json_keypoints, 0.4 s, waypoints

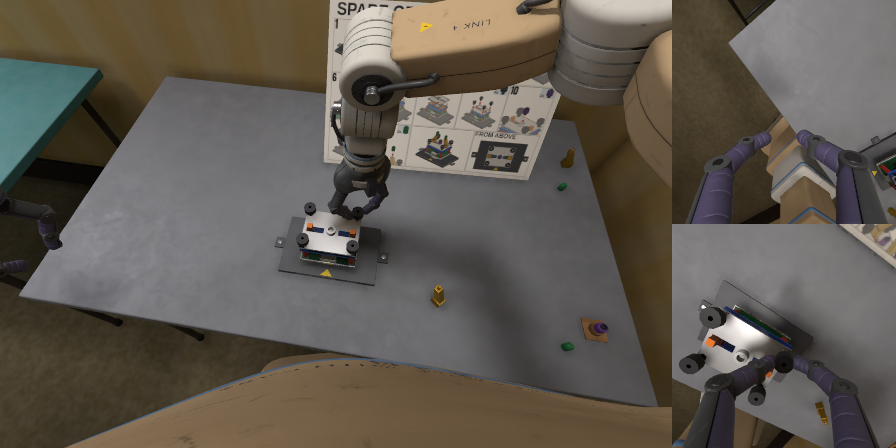R 400 -72 117, 0 0 -100, 28 -96 0, 16, tips 0 -16 145, 0 16 146. L 308 398 218, 0 0 -100, 68 -73 0, 29, tips 0 23 146, 0 -22 146. Base. Head -5 60. Camera 87 -3 624, 50 -4 -87, -8 -100 0
{"right": {"points": [400.4, -71.9, 237.1, 395.4, -55.2, 117.1, 405.3, -89.6, 117.2], "thumb": [0.0, -16.5, 145.1], "index": [0.0, 15.8, 145.6]}, "left": {"points": [307.3, 398.3, 338.3, 324.2, 380.5, 218.3, 291.1, 416.3, 218.3], "thumb": [0.0, 23.0, 146.2], "index": [0.0, -22.2, 146.5]}, "base": [0.0, 0.0, 0.000], "head": [-0.085, 1.046]}

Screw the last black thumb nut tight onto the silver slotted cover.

{"right": {"points": [400.0, -73.1, 231.1, 397.5, -62.4, 111.2, 403.3, -82.4, 111.1], "thumb": [0.0, -1.4, 139.0], "index": [0.0, -7.2, 135.4]}, "left": {"points": [307.4, 397.5, 338.5, 324.2, 379.7, 218.5, 291.0, 415.8, 218.5], "thumb": [0.0, 23.1, 146.2], "index": [0.0, -22.0, 146.4]}, "base": [0.1, -0.4, 0.000]}
